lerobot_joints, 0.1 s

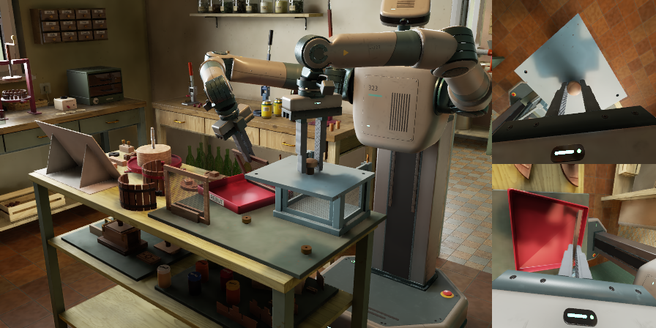R joints 105 52 -106 102 -59 97 -29, 492 -301 141, -44 9 -90, -88 19 45, 7. L joints 115 11 -113 57 120 -89 103, 742 92 255, 0 0 -100, 89 -46 0, 32. Torso joints 539. Base. Camera 1662 681 611, -72 -62 -31, -65 76 -1
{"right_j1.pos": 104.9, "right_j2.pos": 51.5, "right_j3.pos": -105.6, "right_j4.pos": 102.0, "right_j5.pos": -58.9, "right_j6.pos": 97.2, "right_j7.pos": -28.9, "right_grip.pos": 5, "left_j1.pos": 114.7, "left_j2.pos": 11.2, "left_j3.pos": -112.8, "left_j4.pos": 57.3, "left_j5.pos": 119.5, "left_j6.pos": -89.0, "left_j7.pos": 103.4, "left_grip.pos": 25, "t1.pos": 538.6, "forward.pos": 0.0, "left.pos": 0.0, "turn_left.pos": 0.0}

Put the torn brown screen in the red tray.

{"right_j1.pos": 104.8, "right_j2.pos": 51.5, "right_j3.pos": -105.6, "right_j4.pos": 102.0, "right_j5.pos": -58.9, "right_j6.pos": 97.1, "right_j7.pos": -28.9, "right_grip.pos": 31, "left_j1.pos": 114.8, "left_j2.pos": 11.1, "left_j3.pos": -112.7, "left_j4.pos": 57.2, "left_j5.pos": 119.5, "left_j6.pos": -89.1, "left_j7.pos": 103.4, "left_grip.pos": 12, "t1.pos": 538.6, "forward.pos": 0.1, "left.pos": 0.0, "turn_left.pos": 0.0}
